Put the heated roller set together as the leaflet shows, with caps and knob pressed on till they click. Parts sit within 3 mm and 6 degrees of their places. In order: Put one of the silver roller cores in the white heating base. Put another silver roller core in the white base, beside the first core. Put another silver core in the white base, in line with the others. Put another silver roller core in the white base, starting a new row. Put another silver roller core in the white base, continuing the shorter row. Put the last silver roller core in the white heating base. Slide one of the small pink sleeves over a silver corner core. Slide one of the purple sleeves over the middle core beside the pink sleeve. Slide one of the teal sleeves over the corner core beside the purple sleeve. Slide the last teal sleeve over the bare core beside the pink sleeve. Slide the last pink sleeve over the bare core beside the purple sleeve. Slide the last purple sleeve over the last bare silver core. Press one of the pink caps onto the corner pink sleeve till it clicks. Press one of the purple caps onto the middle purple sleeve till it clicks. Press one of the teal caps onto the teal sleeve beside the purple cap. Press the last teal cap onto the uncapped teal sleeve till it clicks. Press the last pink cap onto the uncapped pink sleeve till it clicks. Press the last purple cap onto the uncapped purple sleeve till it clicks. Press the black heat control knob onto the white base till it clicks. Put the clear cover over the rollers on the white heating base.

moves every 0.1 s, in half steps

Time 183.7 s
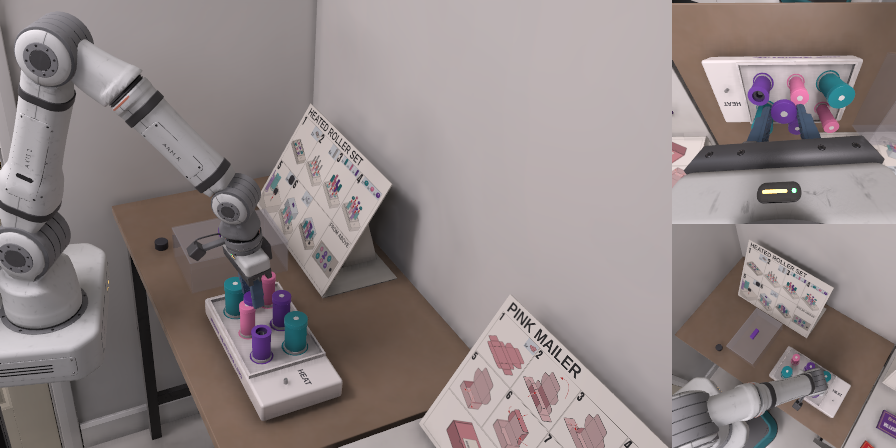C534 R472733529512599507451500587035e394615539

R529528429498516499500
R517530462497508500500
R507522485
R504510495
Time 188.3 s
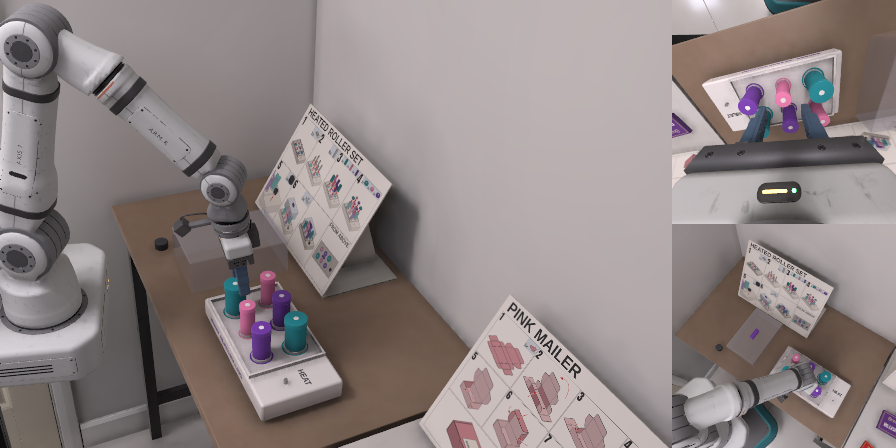C534 R464728540511599504471500596048e384613542

R442502592501522506500
R441508593502522504500
R441510593502522504500
R440514590502522504500
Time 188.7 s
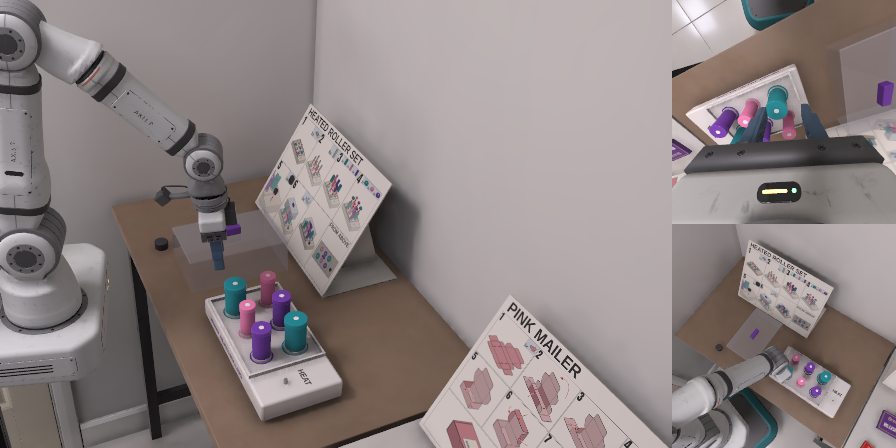C534 R451729559509600502487499599048e375612545

R442516592502522504500
R442518592502522504500
R441520593502522504500
R441522593502522504500
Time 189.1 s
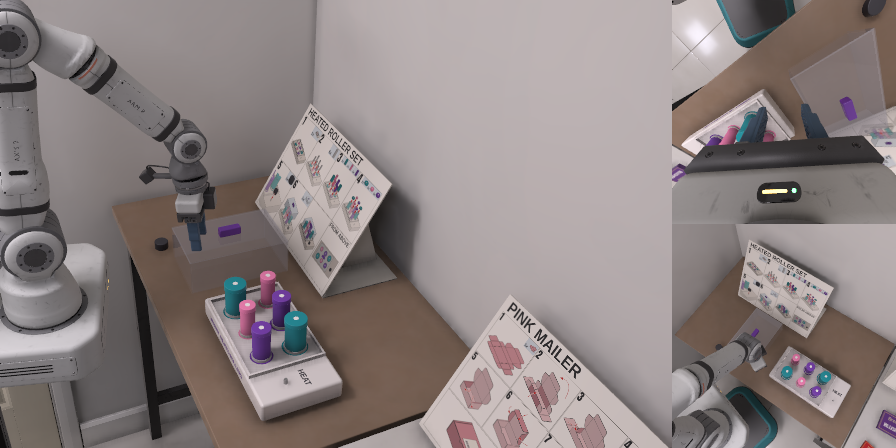C534 R437733579507600500504499600048e373612547

R442524592502522504500
R443528590502522504500
R442532589502522507500
R443536590502520507500
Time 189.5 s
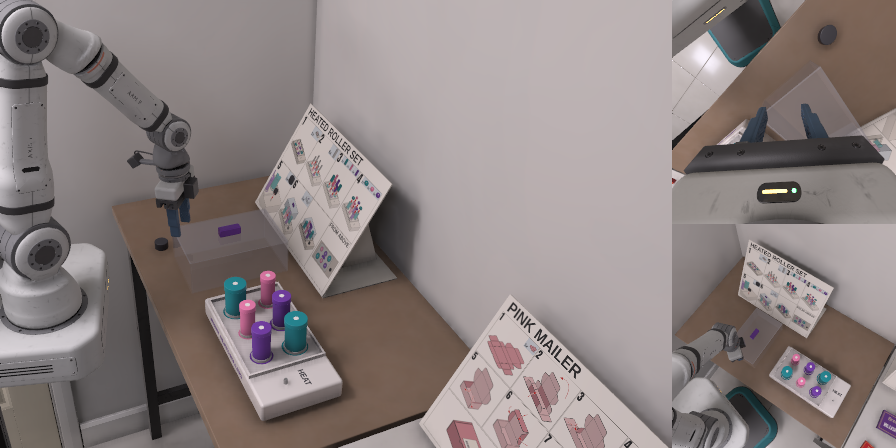C534 R425739598504600499521500598048e377612553

R444542588502520504500
R446550582502520504500
R450560578502518504500
R459572567502516504500
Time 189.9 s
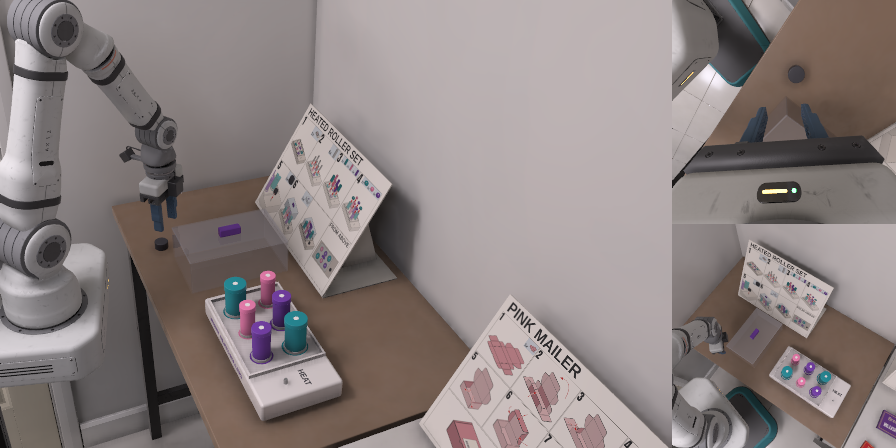C534 R413749615501600499535500594048e383616569

R468578551503512502500
R482560529
R494538511502502501500
R499518502
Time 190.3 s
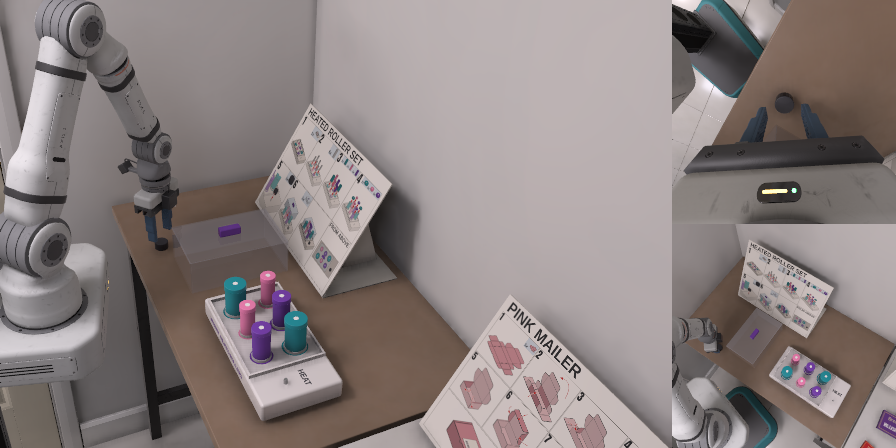C534 R408762622500600500540500592048e387622583

hold
R500502500
hold
hold
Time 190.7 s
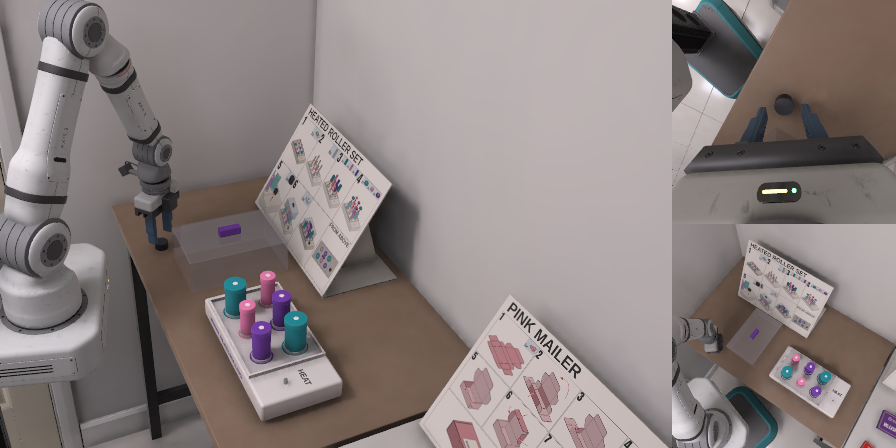C534 R408763622500600500540500592048e388622583

hold
R500514500
R500528500
R502528501
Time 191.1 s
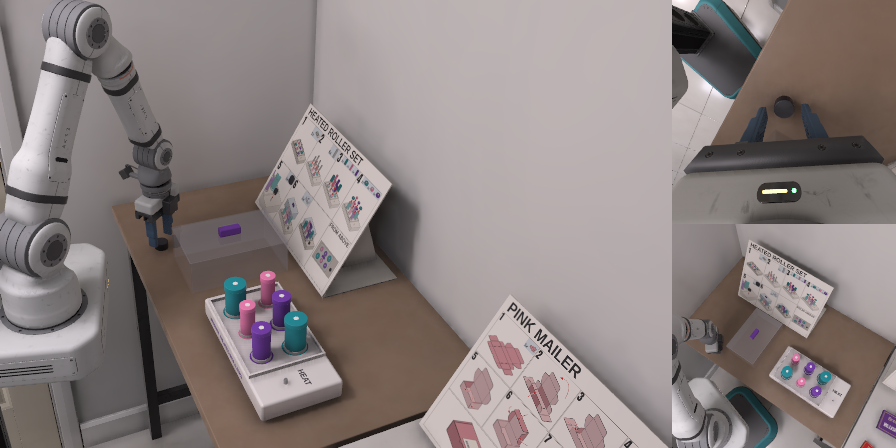C534 R408766622500600500540500592048e389624586

R500518500
R500508500
hold
R500500500
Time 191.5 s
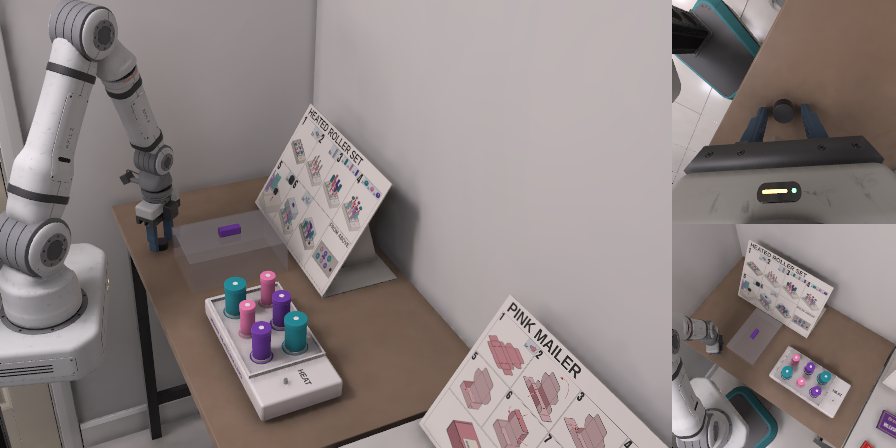C534 R408769623500600500540500592048e391625588

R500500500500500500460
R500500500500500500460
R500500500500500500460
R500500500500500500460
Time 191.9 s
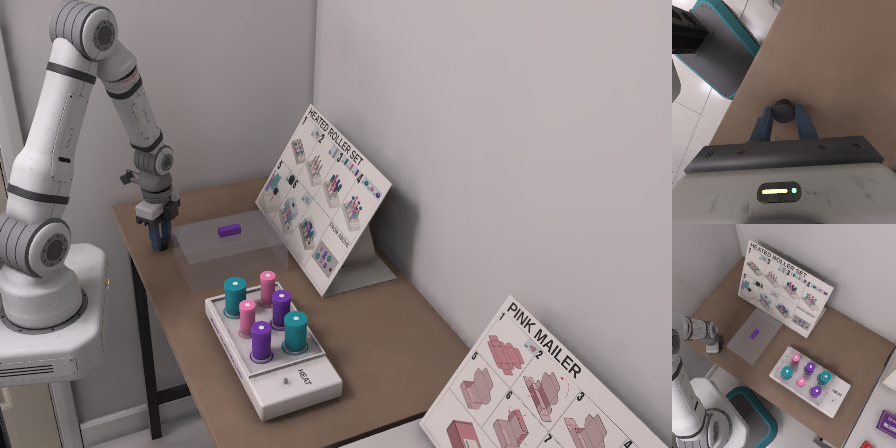C534 R408769622500600500540500592031e391625588

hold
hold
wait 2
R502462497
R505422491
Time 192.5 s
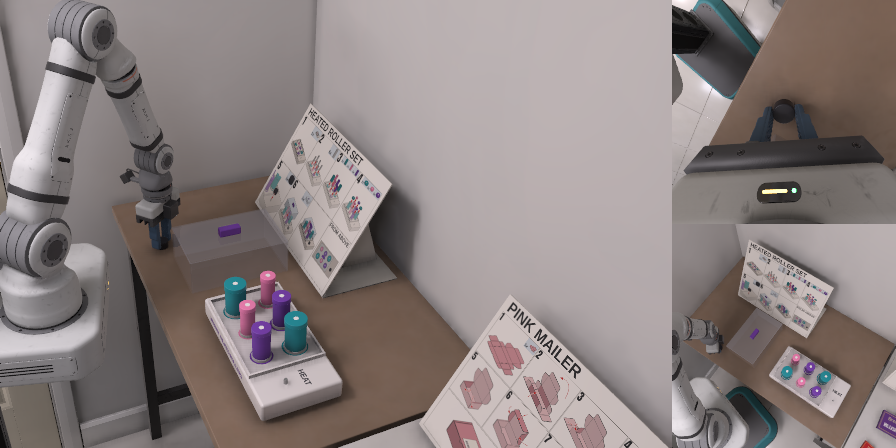C534 R409766623500600500540500592031e389623586

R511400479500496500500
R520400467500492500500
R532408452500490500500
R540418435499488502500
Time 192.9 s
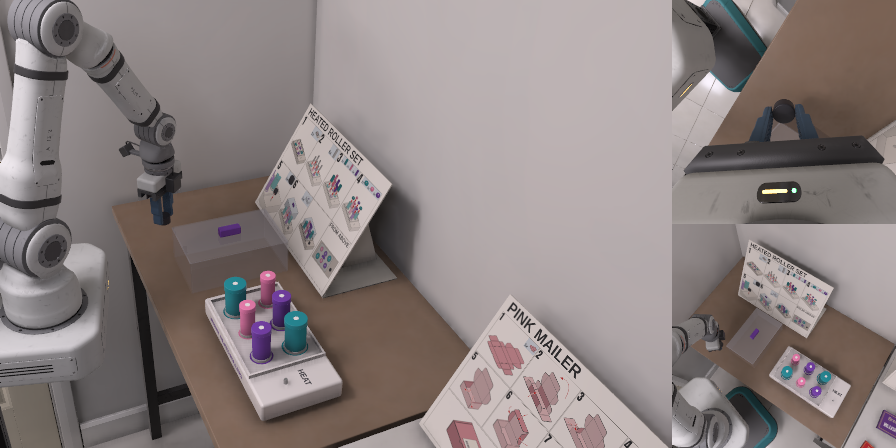C534 R413744616500600501535499594031e381615565

R549432424497484500500
R555446419498482499500
R558460411498482499500
R561468408498482499500
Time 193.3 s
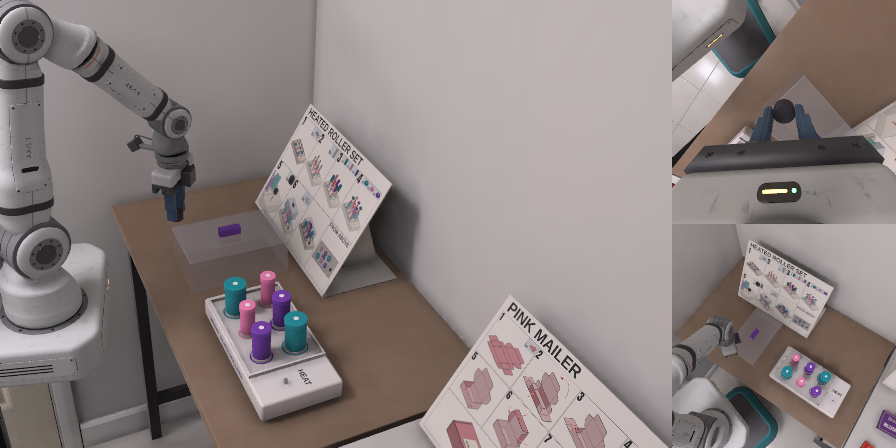C534 R425732598500600501524499597031e374612550

R562478406498480499500
R563484405497480498500
R565490403496480499500
R565494403497480500500
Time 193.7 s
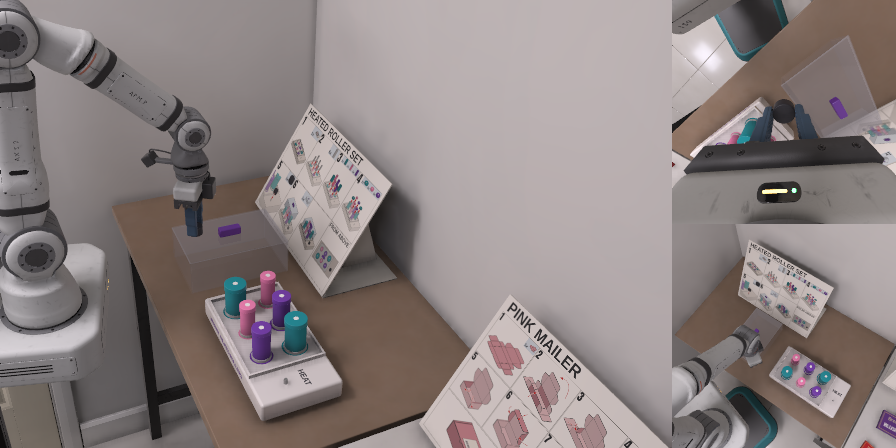C534 R438728578500600501509499600031e373612546

R565498403498480499500
R565500403498480499500
R563502402498480499500
R566504402498478499500
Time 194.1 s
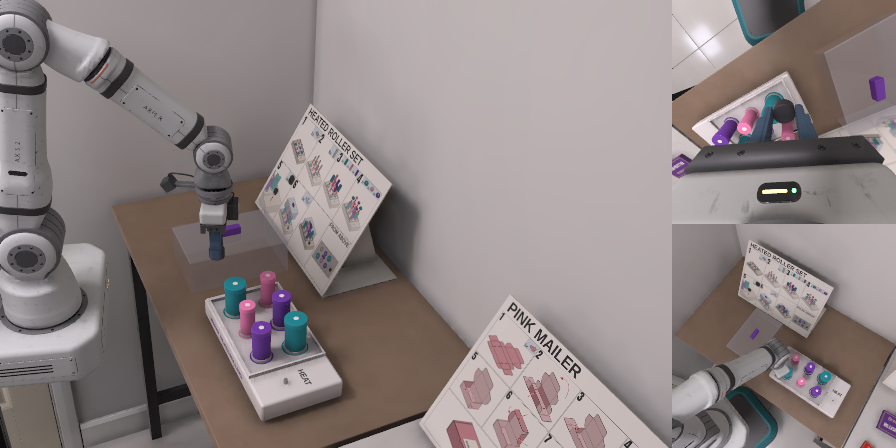C534 R452727558500600501494499600031e379612545

R565506403496478499500
R565508403496480499500
R565512403498480499500
R563516402498480499500
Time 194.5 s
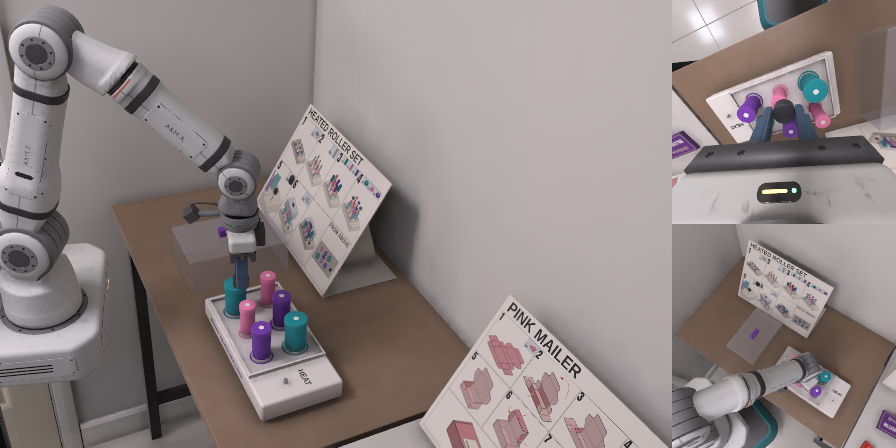C534 R466729537500600501479499598031e392615542

R562520404498480499500
R562526406498480499500
R561538408497482500500
R557550413497482500500
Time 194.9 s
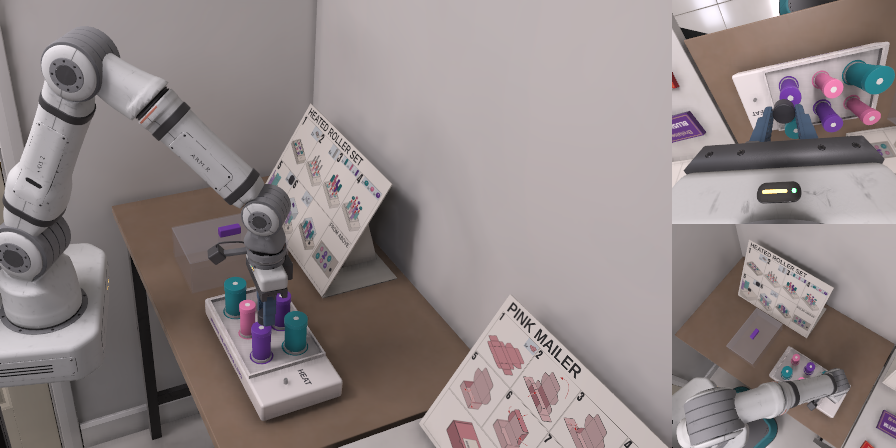C534 R480734517500600500465500594031e407620534

R549566427500484500500
R538578444500488500500
R523566467498494499500
R510544487
